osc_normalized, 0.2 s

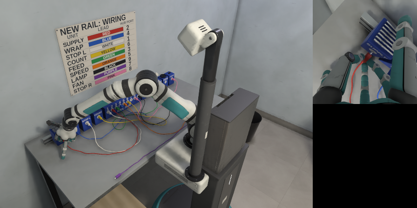R 628 466 52, 48 10 -87, -20 -95 -22, 10, tips 0 -14 147, 105 -34 136, 7 10 147, -8 11 146, -104 -34 136. Base. Camera -408 812 969, 57 -60 -57, -72 -69 1

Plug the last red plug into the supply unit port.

[0.014, -0.006, 0.021, 0.006, 0.031, 0.000, 1.00, 0.000, 0.000, 0.000, 0.021, -0.006, -0.022, 0.000, 0.000, 0.000, 0.000, 0.000, 0.000, -0.007, 0.000, -0.006, 0.000, 0.000, 0.000]
